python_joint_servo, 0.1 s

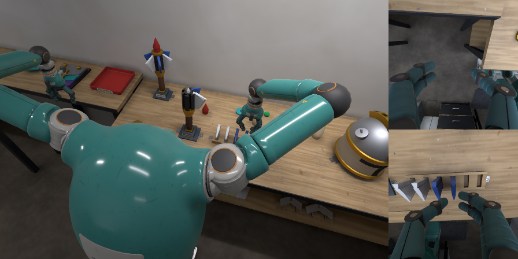R joints 112 72 -117 108 -77 59 -41, 443 -279 140, -1 -1 -100, 1 -100 1, 19, tips 0 -19 145, 12 17 147, -12 17 147. L joints 87 115 -93 100 -74 71 -89, 333 574 198, 1 0 -100, 0 -100 0, 68, tips 0 43 146, 12 -42 147, -12 -42 147. Torso joints 471. Base. Camera -277 -239 948, 62 18 -77, 28 -96 0
right.servo_j([1.958, 1.264, -2.036, 1.885, -1.348, 1.033, -0.718])
right.gripper.move(0.019)
right.move_thumb(0.000, -0.019, 0.145)
right.move_index(0.012, 0.017, 0.147)
right.move_middle(-0.012, 0.017, 0.147)
left.servo_j([1.515, 2.004, -1.630, 1.745, -1.286, 1.242, -1.560])
left.gripper.move(0.068)
left.move_thumb(0.000, 0.043, 0.146)
left.move_index(0.012, -0.042, 0.147)
left.move_middle(-0.012, -0.042, 0.147)
torso.move(0.471)
base.move(0.000, 0.000, 0.000)

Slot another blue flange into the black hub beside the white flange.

right.servo_j([1.927, 1.258, -2.038, 1.878, -1.363, 1.003, -0.712])
right.move_thumb(0.000, -0.018, 0.145)
right.move_middle(-0.012, 0.018, 0.147)
